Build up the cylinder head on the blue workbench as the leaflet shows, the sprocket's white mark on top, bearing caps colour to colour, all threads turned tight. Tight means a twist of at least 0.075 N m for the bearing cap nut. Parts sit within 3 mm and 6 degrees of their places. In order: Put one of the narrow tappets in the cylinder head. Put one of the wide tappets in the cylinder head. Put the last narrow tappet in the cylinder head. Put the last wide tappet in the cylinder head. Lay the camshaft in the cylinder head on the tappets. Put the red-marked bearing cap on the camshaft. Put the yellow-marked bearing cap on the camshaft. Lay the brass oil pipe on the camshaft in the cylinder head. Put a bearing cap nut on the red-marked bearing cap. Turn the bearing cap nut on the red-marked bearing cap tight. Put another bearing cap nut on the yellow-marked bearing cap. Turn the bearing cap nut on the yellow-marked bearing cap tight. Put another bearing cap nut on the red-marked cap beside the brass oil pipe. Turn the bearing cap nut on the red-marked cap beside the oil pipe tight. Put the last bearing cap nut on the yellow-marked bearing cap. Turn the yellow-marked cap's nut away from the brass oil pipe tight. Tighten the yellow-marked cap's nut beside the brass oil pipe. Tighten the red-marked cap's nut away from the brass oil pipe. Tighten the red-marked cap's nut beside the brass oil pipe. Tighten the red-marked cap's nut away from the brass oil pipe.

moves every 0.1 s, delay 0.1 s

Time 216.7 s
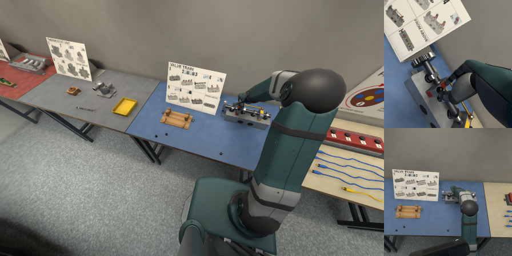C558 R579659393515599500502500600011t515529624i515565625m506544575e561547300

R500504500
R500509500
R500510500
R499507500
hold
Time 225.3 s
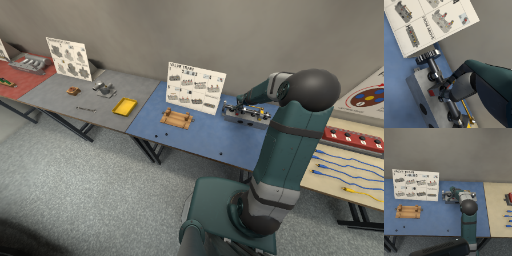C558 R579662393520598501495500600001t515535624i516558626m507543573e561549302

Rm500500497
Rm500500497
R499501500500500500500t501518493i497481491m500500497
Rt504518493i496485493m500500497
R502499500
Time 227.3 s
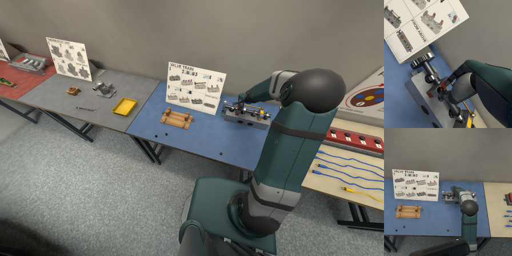C558 R579659393511599499507500600010t515529625i515564626m506544575e561547300

hold
hold
hold
R500505500
R500509500501499499500
R500509500
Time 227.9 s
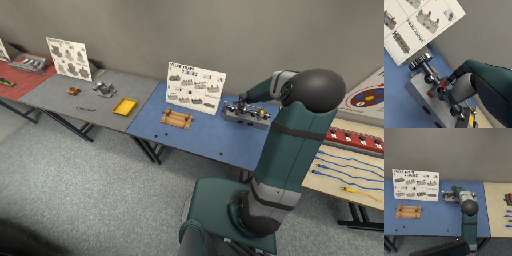C558 R579660393508600499511500599011t515528625i515565626m506544575e561548301

R499505500
hold
hold
hold
Rt500506500i500494500
hold
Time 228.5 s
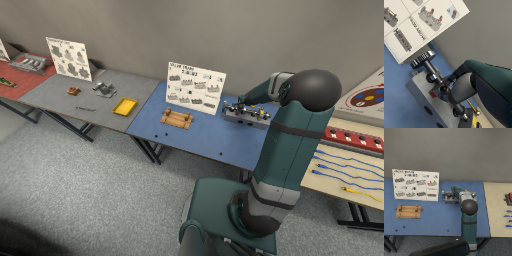C558 R579662393509600500510499600011t515529625i515565626m506544575e561549302

Rt500506500i500493500
Rt500505500i501493500
Rt500501499i500497499
Rt501508497i502491496m500500499
Rt502515494i503484493m501500497
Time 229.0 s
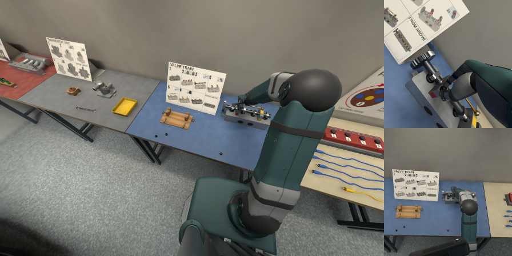C558 R579662393509600500510499600002t515534625i516559626m506543574e561549302

Rt502520493i504480492
Rm500500497
Rm500500497
Rm500500497
Rt502518493m500500497
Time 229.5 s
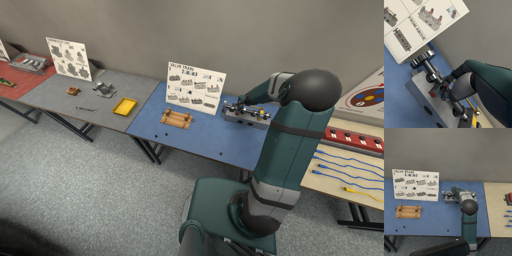C558 R579662393509600500510499599000t515536624i520558626m506544570e561549302

hold
R500500500500503502500i499480491m500500497
R501500501500508506500
R502500501501512508500t503518493m500500497
R503499500501513509500t505519493i504482493m500500497
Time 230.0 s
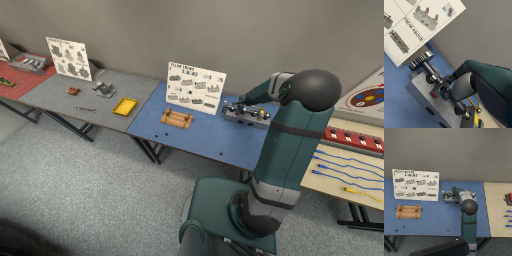C558 R579662393504600500517500598000t514535624i516557625m506544566e562549302

R503499499502513509500
R503500499503512508500
R502500499503512508500i499482492m500501499
R501500499503512508500
R501500499504512508500
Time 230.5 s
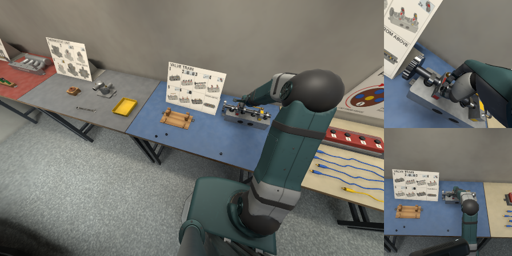C558 R579662393488599505539500592001t513535624i516557625m506544563e563549302

R503500498504512508500t509520493i503483493
R503500498505513508500
R503500497505513509500
R503500497504510507500
R504500497502505503500t501516494i503483493
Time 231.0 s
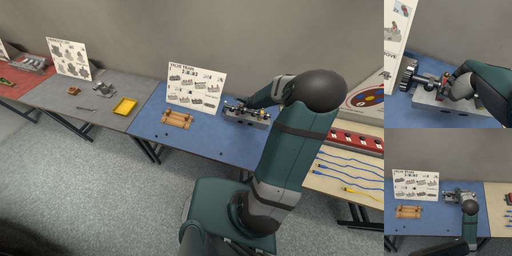C558 R579662393476596517559500581000t521540623i516556625m506545563e563548301

Rt495507497i503483493
hold
hold
R502497496
R501494496t494505498i503483493
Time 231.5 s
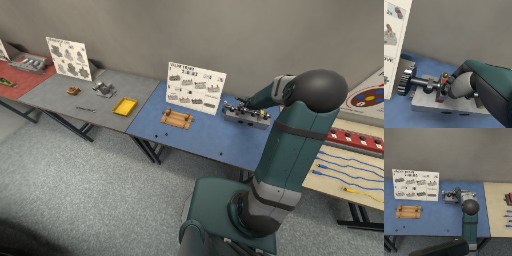C558 R580662394475595519561500580000t523549620i516554625m506545563e563548301

R501492496
R500493497t494505498i503484493
R500495500t492493504i499503501m500499512
R499498501
hold
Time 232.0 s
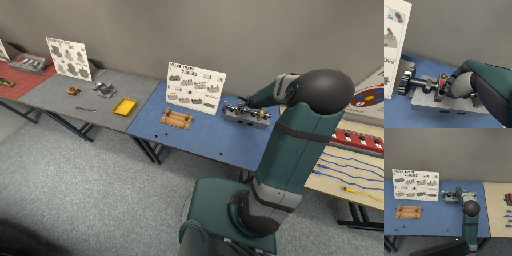C558 R580659393475595519561500580000t521546622i516555625m507543569e563547299

Rt496499501i500499499
Rt499504499i501492498m500500499
R500500500499497498500t500502499i501495499m500500499
R499500501497493495500t500494500i500503500
R499500501495490493500t500488500i499510500m500500501
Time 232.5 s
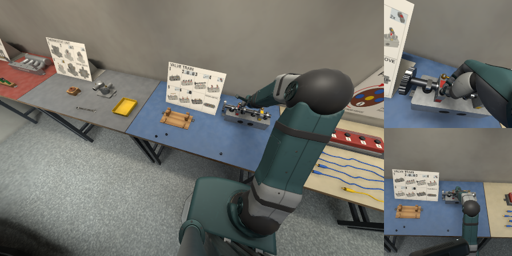C558 R580659393476596517558500581000t515541624i516553625m506543573e563547299

R499500501495489492500t500488500i499511500
R499499501496489493500
R498499501497489493500
R498499501497489493500
R499500501497489493500
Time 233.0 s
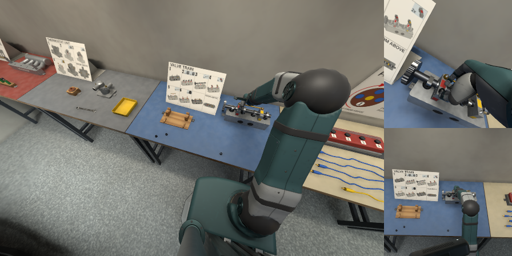C558 R579659393488599506541500591010t515529624i516564625m507544574e562547300

R499500501497489493500
R498500501497489493500
R498500501498490493500
R498500500499490493500
R499500500499489493500
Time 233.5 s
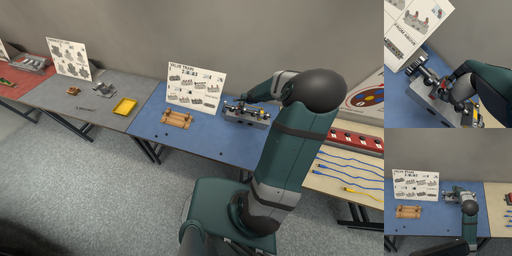C558 R579659394500600500522500597010t515529624i516565625m507544574e562548300

R499500500498489493500
R498501500499489493500
R498502500500489493500
R499501500500493495500
R500500500500497498500
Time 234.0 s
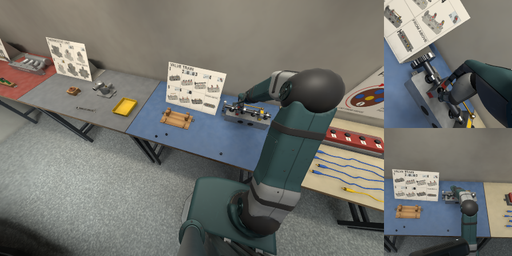C558 R579659394514599500503500600010t515529624i516565625m507544574e561548301

R500500500
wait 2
R500503500
R500508499
R500508499
R500506500
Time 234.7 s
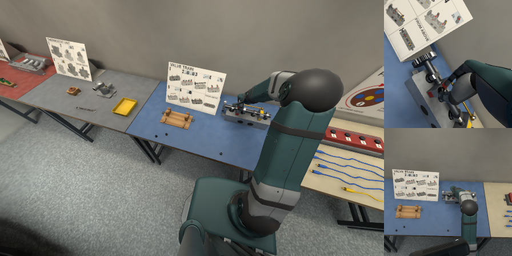C558 R579661393515599500502500600010t515529624i516565625m507544574e561548302

hold
hold
hold
Rt500504500i500497500
hold
Ri500496500
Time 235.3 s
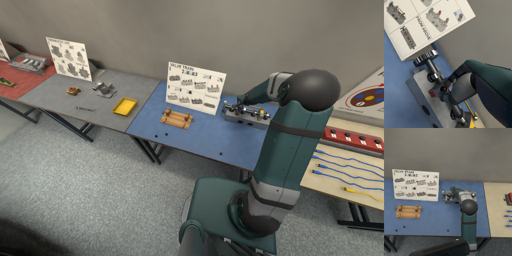C558 R579662393515599500502500600009t515529624i516564625m507544574e561549302

Rt500503500i500496500
Ri500496500
Rt499503500i500496500
Rt500499500i500499500
Rt500507498i501492497m500500498
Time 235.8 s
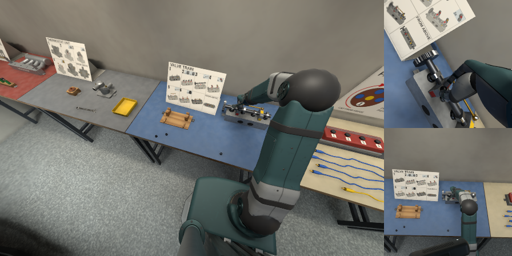C558 R579662393515599500502500600002t515534624i516558625m507544573e561549302

Rt502514495i503485494m500500497
Rt502518494i503482493m500500497
Rt502517494m500500497
Rt502517494m500500497
Rm500500497
Rm500500497
Rm500500497
R501500500500501500500
R501500499503504502500m500500497
R502501499506508504500
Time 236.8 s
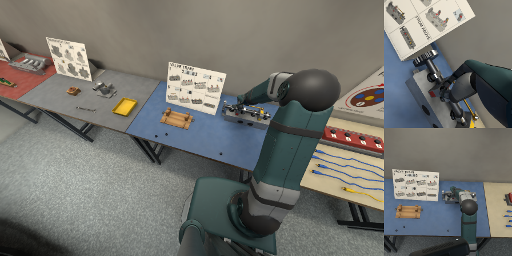C558 R579662393514599500503499600001t516535624i516557625m507544566e561549302

R502501499506510506500
R502501499505510507500m500501498
R502501499504510507500
R502501499503510508500
R503501499502511508500
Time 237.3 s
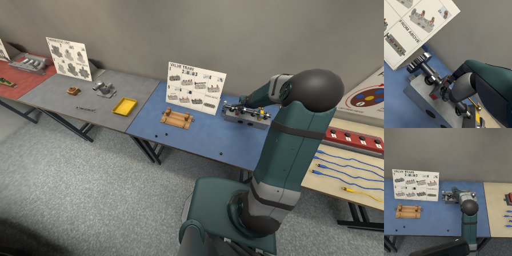C558 R579662393503600508521491597001t514535623i516557625m507545563e562548301

R503501499502510508500
hold
hold
R502501499501505503500t506517494
R502501499502509507500
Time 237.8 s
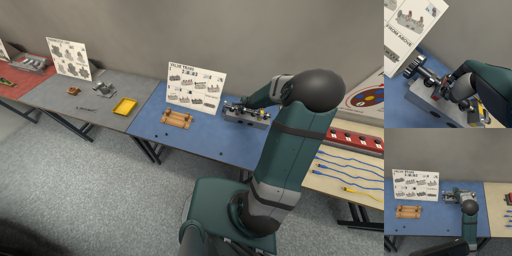C558 R579662393495599511532491594001t513535623i516557625m507545563e562548301

R503501499503510508500
R503502498504510508500
R503502498504510508500
R503501498504509507500t508517494
R503501498503506505500
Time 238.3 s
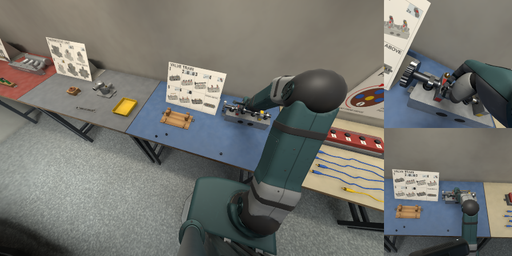C558 R579662393484597519550492586001t511535623i516557625m507545563e563548301

hold
R502501499
Rt510517494
hold
R503501499501503502500
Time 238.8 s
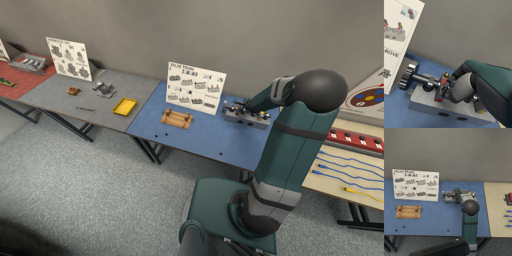C558 R579662393482596521553491584001t514535624i516558625m507545563e563548301

R503501497503506505500t502515494
R503501496504508506500t498513495
R503501496504507506500
hold
R503501497
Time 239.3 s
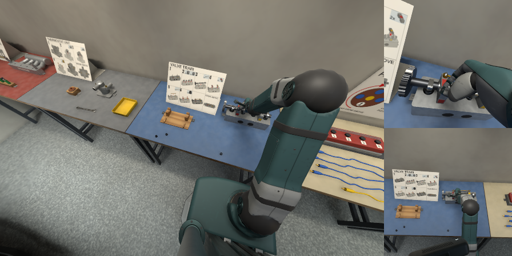C558 R579663393476593529562491578000t521539623i516556625m507545563e563548301

Rt496512495
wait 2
R503498497
R503494497t495512496i503484493
R503491497
R502491496t496510497
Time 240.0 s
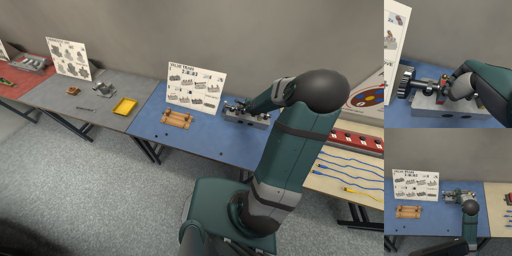C558 R580661393476593529562491578000t521542621i517552623m507545563e563548300

R501493497500500500500t496510496
R500496499i502487494
Rt495497503i499502502m499499511
hold
Rt496498502i500500501
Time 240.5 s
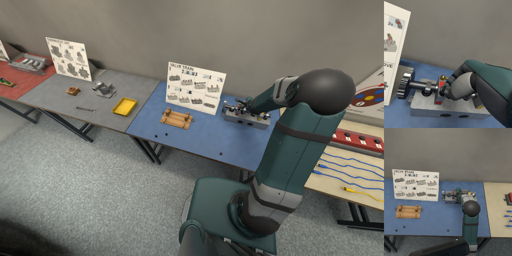C558 R580659393476593529562491578000t518542623i516554625m506544569e563546298

Ri500498501
Rt500486500i499513500m500500501
Ri499514500
Ri499511499
hold
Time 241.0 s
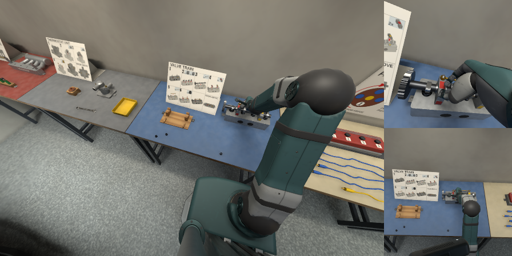C558 R580659393476593529562491578010t516529624i516565626m506544574e563546299

hold
hold
R497494499
R493486498501499500500
R482486494505496498500
R470493491509494497500
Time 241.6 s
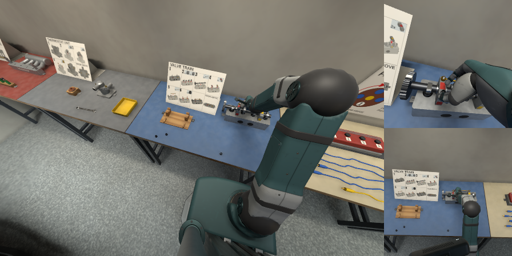C558 R578656392476592530562491578014t516526624i515567625m506544574e562545297

R459499489511491496500
R453503488509489496500
R450505488505488496500
R448507488502487496500
R447508488500485495500
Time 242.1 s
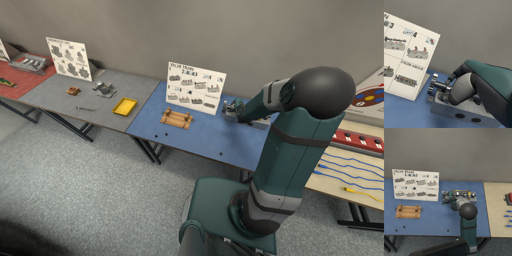C558 R558655387476589539547475585014t516526624i515567625m506544574e555543294

R446508488499485495500
R446508488500484494500
R446509488500483494500
R446510488500483493500
R447510488500483493500
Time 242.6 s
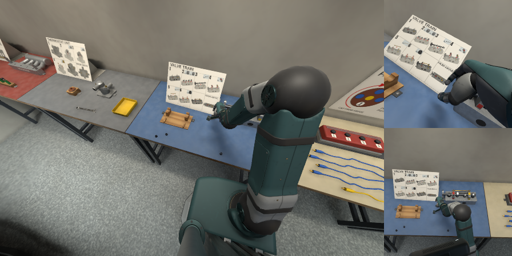C558 R532660381476592533519471594014t516526624i515567625m506544574e546543295

R447511487501483493500
R447511487502483494500
R447512487502483494500
R447512487502483494500
R446513487502483494500
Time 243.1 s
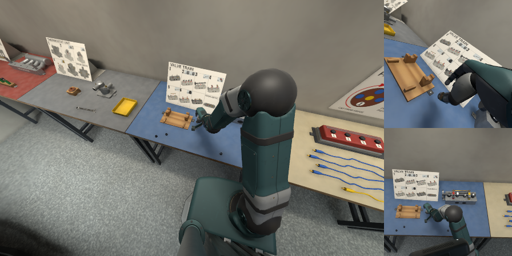C558 R505666374480594528486469594014t516526624i515567625m506544574e535546297

R446513487502484495500
R448514487501485495500
R448514487500485495500
R453513488496487493500
R459512491491489491500
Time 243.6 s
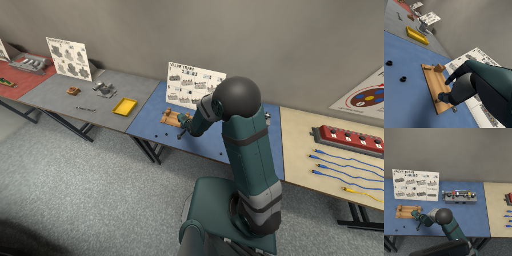C558 R479673367482595525457469585014t516526624i515567625m506544574e522552299

R465511493489492491500
R469511494488493491500
R471510494489494492500
R473512494491495493500
R480513495495496496500
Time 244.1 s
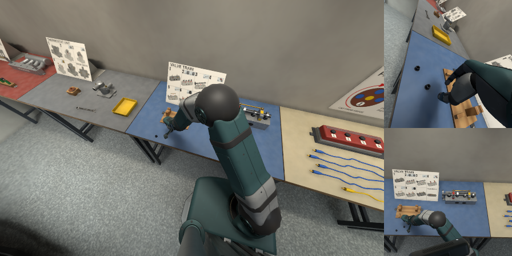C558 R461679363496600505441493580014t516526624i515567625m506544574e513556299

R488515496497497498500
R494511498
hold
hold
hold
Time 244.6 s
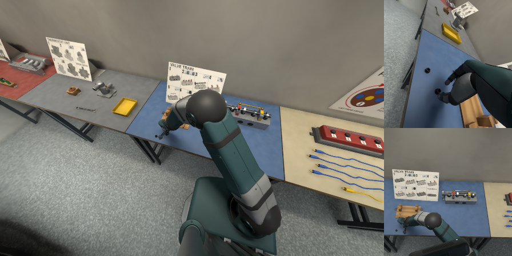C558 R456685362500600500437500578014t516526624i515567625m506544574e509561301

R500506500
R500511500
R500514500
R500513501
R500511500
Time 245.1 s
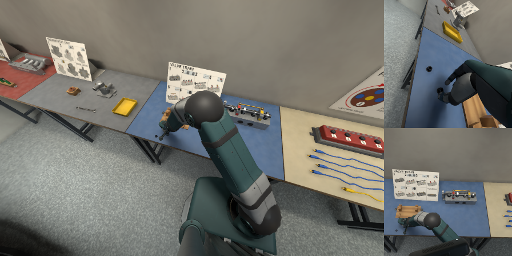C558 R455689361500600500437500578014t516526624i515567625m506544574e508563303

R500508500
hold
hold
hold
hold
R500500500t500505500i500496500
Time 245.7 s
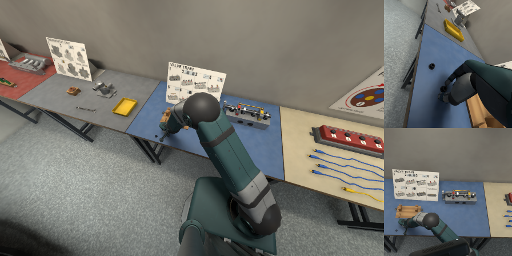C558 R455692362500600500437500578014t516526624i515566625m506544574e506566304

hold
Rt499505500i500496500
Rt499504500i500496500
Rt499504500i500496500
Rt500505500i500496500
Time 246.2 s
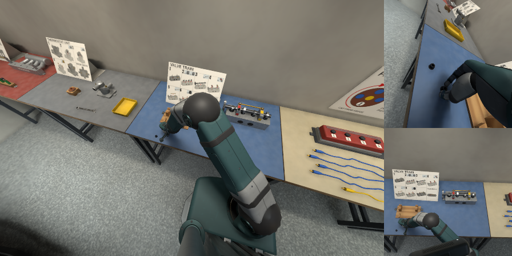C558 R455692362500600500437500578005t515532624i515562625m506544574e506566304

Rt500501500i500499500
Rt501504499i501496499m500500499
Rt501507497i501492497m500500497
Rt501510496i501490496
Rt501508497i501492497m500500497
Rt500504499i500497499m500500497
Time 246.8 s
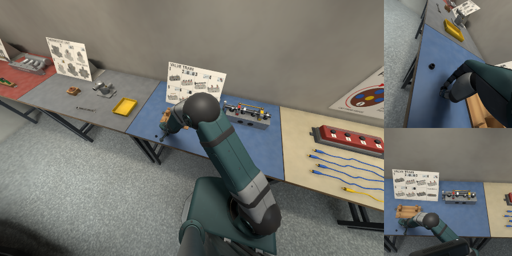C558 R455692362500600500437500578002t515534624i516559625m506544572e506566304

Rt500503500i500498500m500500497
Rm500500497
Rm500500497
R501498500t501505499i501496499
R503490501501501501500
